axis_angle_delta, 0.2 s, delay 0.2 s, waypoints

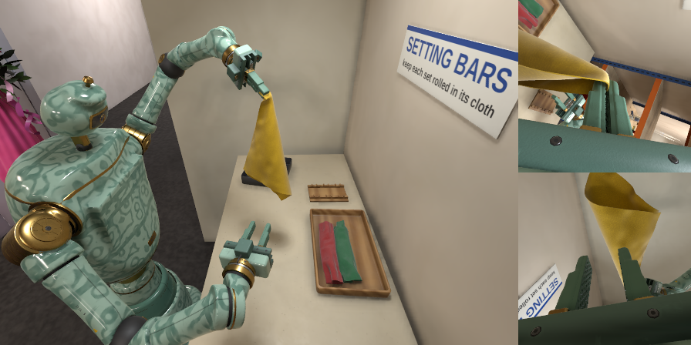R 567 -155 298, 27 96 0, -96 27 -8, 31. L 579 92 567, 60 -60 -53, 25 -49 83, 2. Base. Camera 616 -607 786, -8 82 -57, 100 5 -5

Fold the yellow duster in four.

right position: -0.1 0.9 -1.0; rotation: 0.60 0.80 0.00 5.0
left position: 0.0 0.0 0.0; rotation: 0.06 -0.80 -0.60 0.9; gripper: 0.0
base: 0.0 0.0 0.0
